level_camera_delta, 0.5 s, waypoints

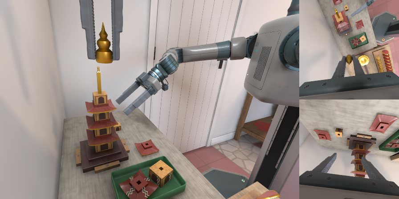R -93 246 558, -69 64 -34, 44 0 -90, 102. L -75 19 259, 0 100 -1, 97 0 23, 26. Base. Camera 396, 2 35 93, 100 -6 0

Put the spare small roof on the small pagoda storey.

R404563645500501500460 L500500500500500500474 B500500500
